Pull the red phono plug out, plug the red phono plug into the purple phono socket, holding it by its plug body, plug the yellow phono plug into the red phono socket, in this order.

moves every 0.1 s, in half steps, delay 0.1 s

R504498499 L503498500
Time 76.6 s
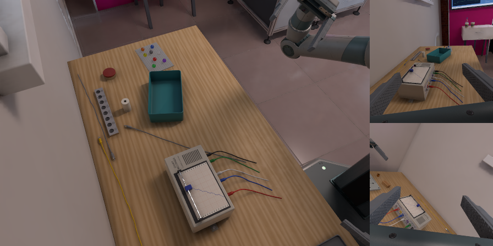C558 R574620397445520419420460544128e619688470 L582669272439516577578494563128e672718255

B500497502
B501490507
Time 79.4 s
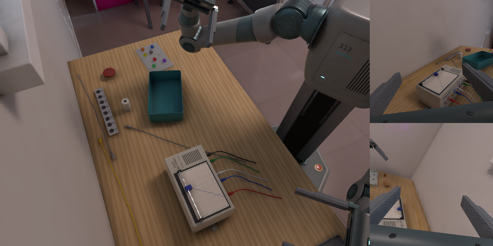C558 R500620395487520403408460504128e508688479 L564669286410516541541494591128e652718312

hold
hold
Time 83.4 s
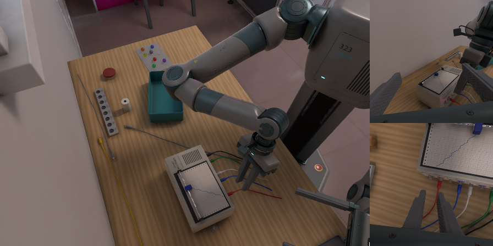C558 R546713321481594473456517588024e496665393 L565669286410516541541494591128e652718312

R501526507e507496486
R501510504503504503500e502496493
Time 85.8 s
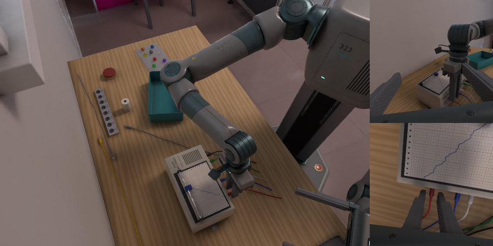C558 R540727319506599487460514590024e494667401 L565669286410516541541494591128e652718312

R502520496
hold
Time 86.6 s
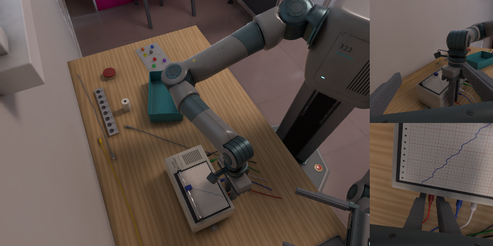C558 R540730319506599487460514590010e494669401 L565669286410516541541494591128e652718312

hold
R505498503
R512498505
R522498511
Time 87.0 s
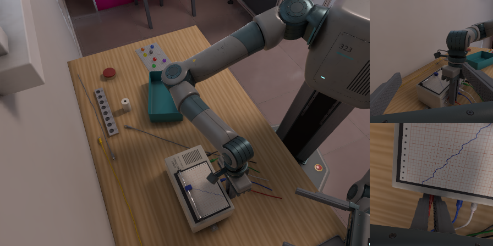C558 R540730319506599487460514590010e494669401 L565669286410516541541494591128e652718312

R531498516
R539492519502498499500
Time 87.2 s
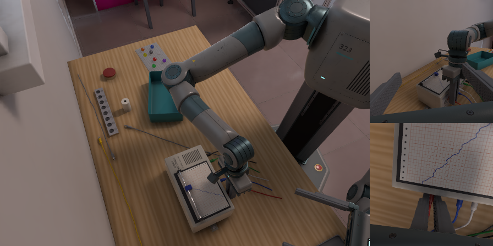C558 R540730319505599486460515591010e494669401 L564669286410516541541494591128e652718312

R541484521
R524466517498500504500
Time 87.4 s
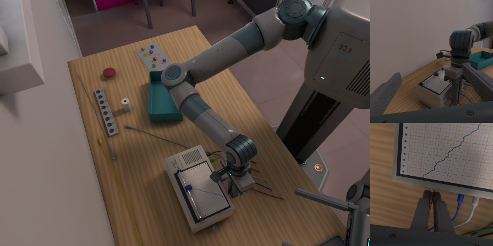C558 R544730321506599487460514590010e495670401 L565669286410516541541494591128e652718312

R509446521497500505500
R490442542498500507500
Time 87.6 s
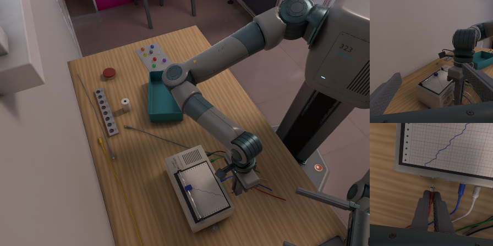C558 R546727322505599487459514590010e494668401 L565669286410516541541494591128e652718312

R470456574496500508500
R455476599498500510500e464474592
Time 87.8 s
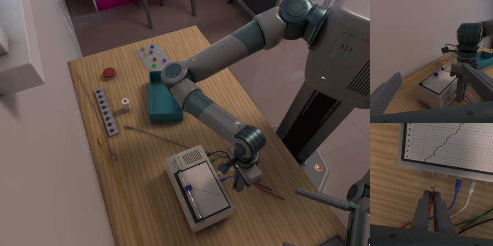C558 R545722325503599485459514590010e492666404 L565669286410516541541494591128e652718312

R448492610498498510500e464478610
R452504596498498507500e473482603
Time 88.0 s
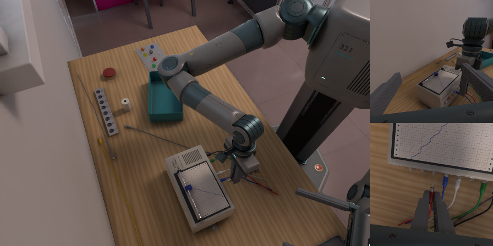C558 R540720337499599484458514590010e489664414 L565669286410516541541494591128e652718312

R462518573499500506500
R473532546
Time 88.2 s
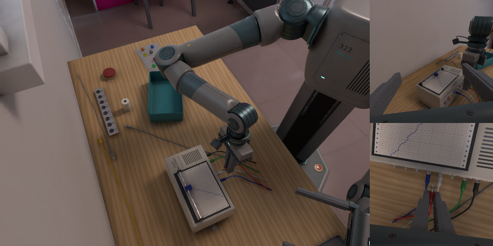C558 R537721342498599483458514589010e487663422 L565669286410516541541494591128e652718312

R483542524500500503500
R490546510
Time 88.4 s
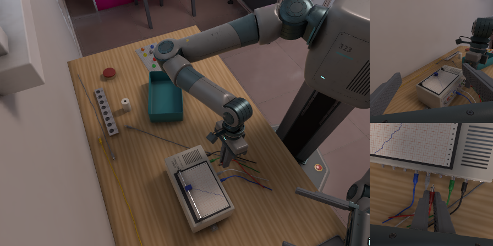C558 R534724346497599483458514590010e487664426 L565669286410516541541494591128e652718312

R493540504
R498528501
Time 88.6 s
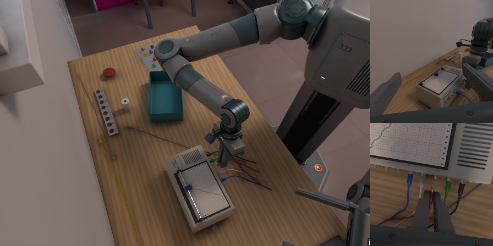C558 R533728347497599483458514590010e487665427 L565669286410516541541494591128e652718312

R500514500
hold
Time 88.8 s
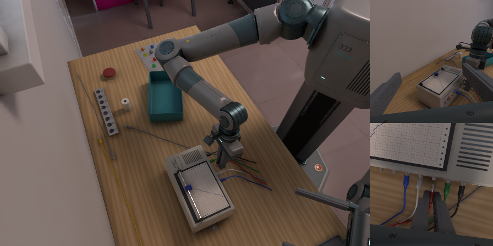C558 R533731347496599483458514590010e487666428 L565669286410516541541494591128e652718312

hold
hold
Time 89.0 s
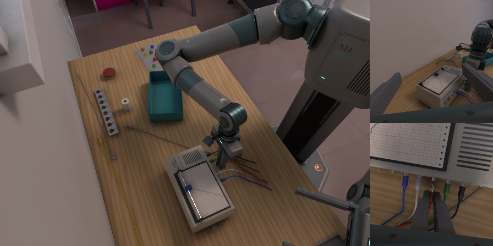C558 R533731347496599483458514590010e487666428 L565669286410516541541494591128e652718312

hold
R503496500500500497500
R502496499503500495500
R499494498507500489500
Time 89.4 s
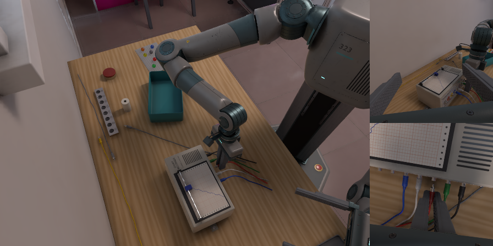C558 R533731347497599483458514590010e487666428 L565669286410516541541494591128e652718312

R497494497507502486500
R497494497505502488500
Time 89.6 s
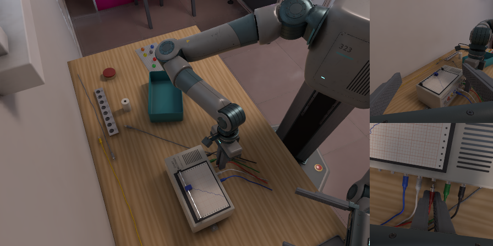C558 R532731346501599486458513590010e487666428 L565669286410516541541494591128e652718312

R496496498
R495496497502500496500
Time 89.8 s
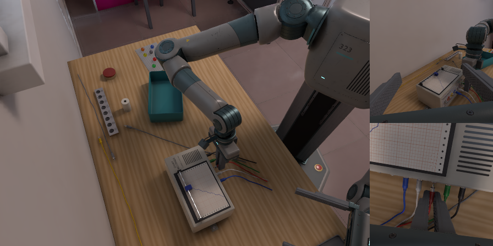C558 R532730346504599487459514590010e487665428 L565669286410516541541494591128e652718312

R491498495
R491498495
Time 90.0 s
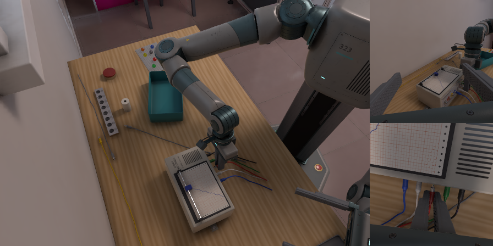C558 R531730346505599487459514590010e487665428 L565669286410516541541494591128e652718312

R491498495
R491498495
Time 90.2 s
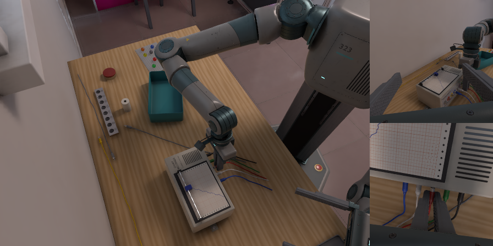C558 R530730345505599487459514590010e487665429 L565669286410516541541494591128e652718312

R489498493
R486498493
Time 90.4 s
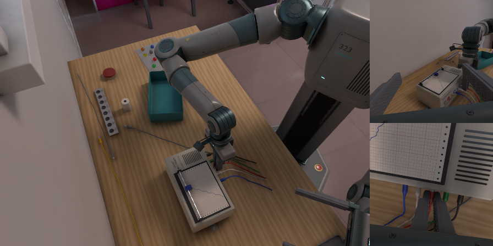C558 R530730345506599488459513590010e487665428 L565669286410516541541494591128e652718312

R485498491
R482498491
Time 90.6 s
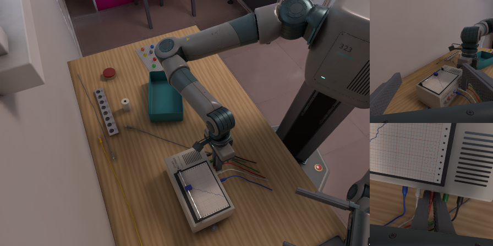C558 R529730345506599488459513590010e487665428 L565669286410516541541494591128e652718312

R481498490
hold
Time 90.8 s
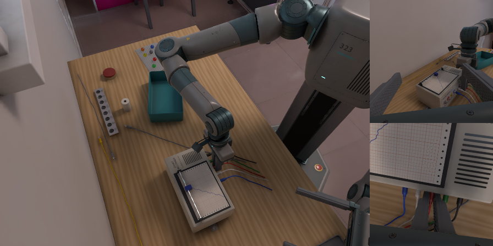C558 R529730345507599488459513590010e487665428 L565669286410516541541494591128e652718312

R486498493
R492498496
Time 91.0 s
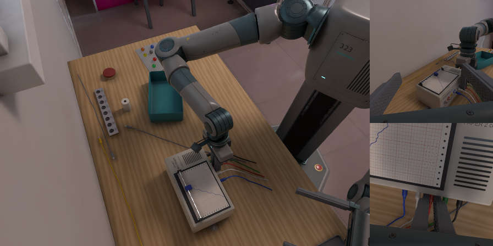C558 R528730344507599489459513590010e487665428 L565669286410516541541494591128e652718312

R496498498
R503498500
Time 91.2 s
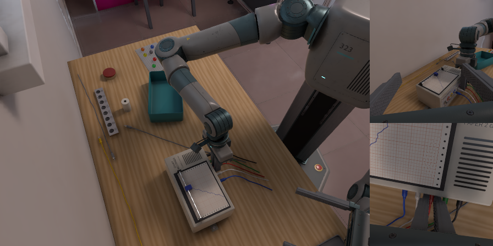C558 R528730344506599488459513590010e487665428 L565669286410516541541494591128e652718312

R507498502
hold
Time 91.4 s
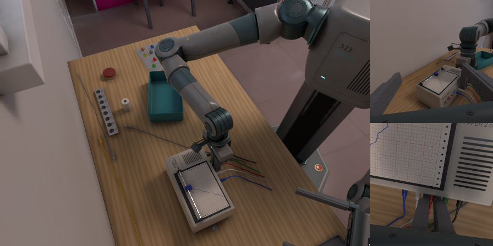C558 R528730344506599488459513590010e487665428 L565669286410516541541494591128e652718312

hold
hold
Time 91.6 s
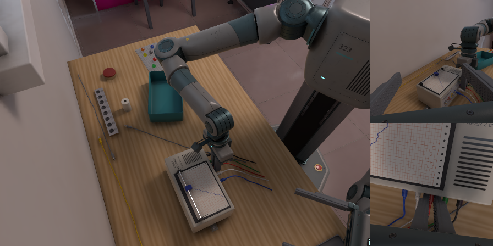C558 R528730344505599488460513590010e487665428 L564669286410516541541494591128e652718312

R505498503500500500510
R504498502500500500509
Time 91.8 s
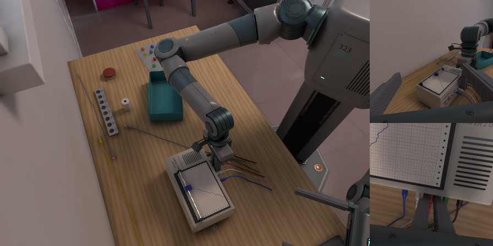C558 R528730344505599488460513590010e487665429 L564669286410516541541494591128e652718312

hold
R499496498
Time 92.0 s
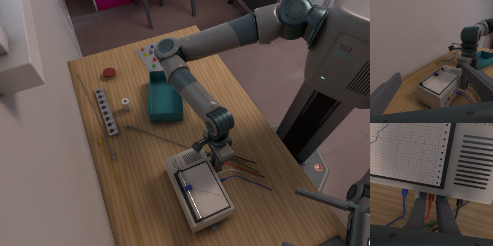C558 R529730345505599488460514590018e487665429 L565669286410516541541494591128e652718312

R500486500
R500474503
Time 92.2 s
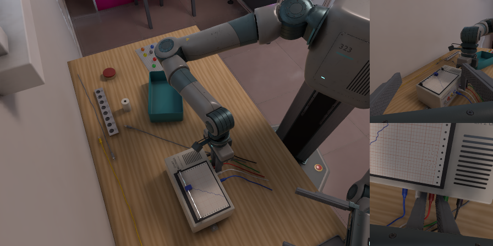C558 R529730344505599488460514590019e487665429 L565669286410516541541494591128e652718312

R502448509e493472498
R500426513e488458502
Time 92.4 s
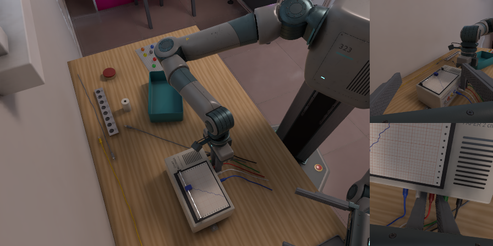C558 R528728345505599487460514590019e486663429 L565669286410516541541494591128e652718312

R494402518
R482392522498504501500
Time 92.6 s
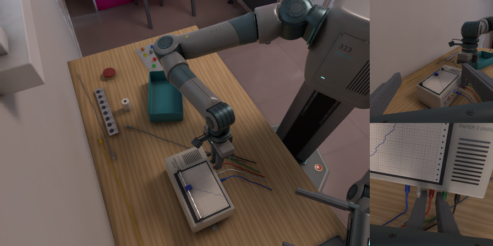C558 R528722346505599487460514590019e485659430 L565669286410516541541494591128e652718312

R459406523497516503500
R434430523495530504500
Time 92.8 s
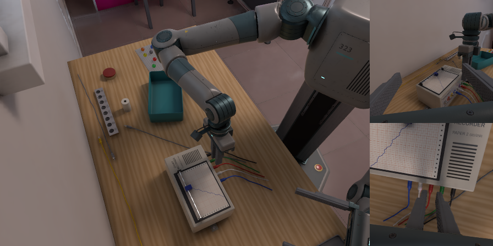C558 R526712348505599487461514591019e484654432 L565669286410516541541494591128e652718312

R413454523494540505500
R400466523494544508500
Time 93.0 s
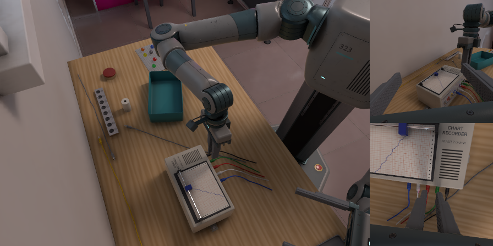C558 R520707350502599485469515594019e483651437 L565669286410516541541494591128e652718312

R397474523494546508500
R398476521494546508500
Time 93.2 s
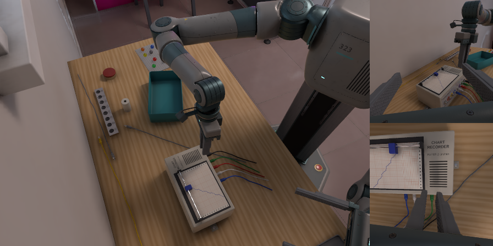C558 R512705351498598483481516597019e483649443 L565669286410516541541494591128e652718312

R403482520495546509500
R404488519495544509500
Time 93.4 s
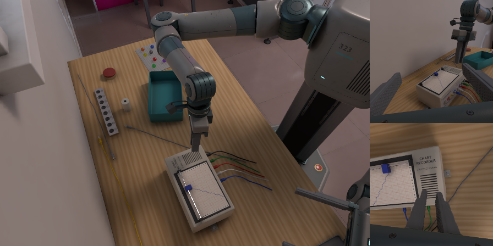C558 R503703353494598482494518598019e483648447 L565669286410516541541494591128e652718312

R398496521496544511500e503488532
R390500523496544511500e503488532
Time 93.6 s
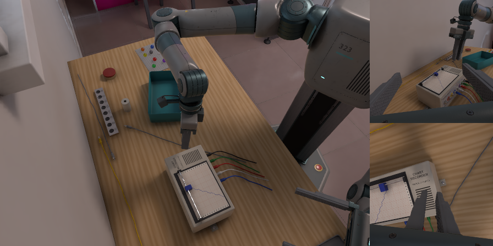C558 R493702355488598482510520598019e484647450 L565669286410516541541494591128e652718312

R382506527496546511500e503490526
R378510528499544511500
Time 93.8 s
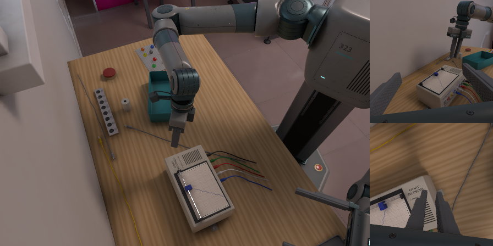C558 R483703357483597483522521595019e484646453 L565669286410516541541494591128e652718312

R378512528499544511500
R384514526497544513500
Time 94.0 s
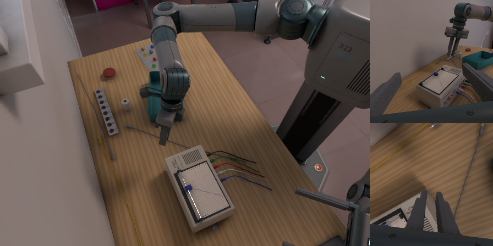C558 R475704359479597484531522593019e484646455 L565669286410516541541494591128e652718312

R387512526497546513500
R389512526497546513500
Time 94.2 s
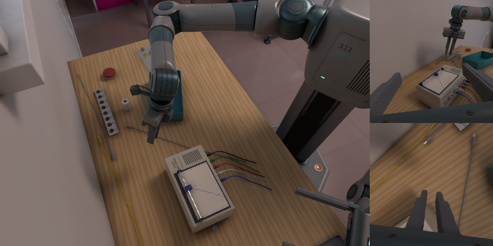C558 R465705362474596487542523588019e484646455 L565669286410516541541494591128e652718312

R389512526499546511500
R392514526502544512500
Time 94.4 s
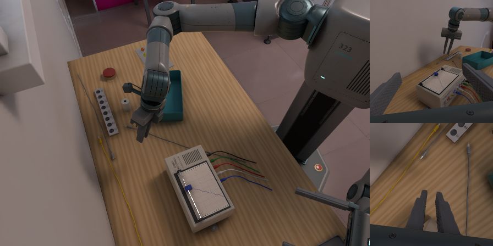C558 R455706364470595490552525581019e484647455 L565669286410516541541494591128e652718312

R392514526502544512500
R392514526503544513500
